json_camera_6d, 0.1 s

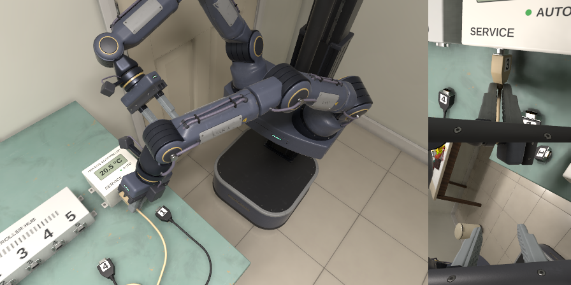R -118 -50 739, 61 77 18, -73 46 51, 48. L -192 155 706, -41 70 58, 60 -27 75, 7. Camera 1556, 3 -60 -80
{"right": {"position": [-0.118, -0.050, 0.739], "rotation": [-0.316, 0.439, -0.841, -0.728, 0.457, 0.512], "gripper": 0.048}, "left": {"position": [-0.192, 0.155, 0.706], "rotation": [-0.684, -0.659, 0.312, 0.601, -0.268, 0.753], "gripper": 0.007}}

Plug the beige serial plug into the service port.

{"right": {"position": [-0.118, -0.050, 0.739], "rotation": [-0.317, 0.439, -0.841, -0.728, 0.455, 0.512], "gripper": 0.048}, "left": {"position": [-0.193, 0.154, 0.705], "rotation": [-0.685, -0.658, 0.313, 0.602, -0.268, 0.753], "gripper": 0.029}}
